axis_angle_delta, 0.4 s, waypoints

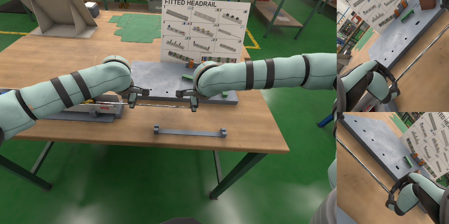R 493 -254 19, -17 6 -98, 92 -34 -18, 0, tips 15 31 90, 16 44 92, 5 38 53. L 568 -46 19, -16 6 -99, -92 34 17, 0, tips 14 -31 90, 16 -44 92, 5 -38 53. Base. Head -18 42. Camera 147 -27 466, 61 -23 -76, -30 -95 4

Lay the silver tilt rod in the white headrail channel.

right position: 0.5 1.5 0.0; rotation: 0.91 0.17 0.38 0.2; gripper: 0.0; thumb: 0.2 0.5 -0.3; index: 0.0 -0.5 -0.3; middle: 0.0 0.0 0.0
left position: 0.5 1.5 0.0; rotation: -0.46 -0.79 -0.39 0.2; gripper: 0.0; thumb: 0.1 -0.5 -0.3; index: 0.1 0.5 -0.4; middle: 0.0 0.0 0.0
base: 0.0 -0.1 0.0
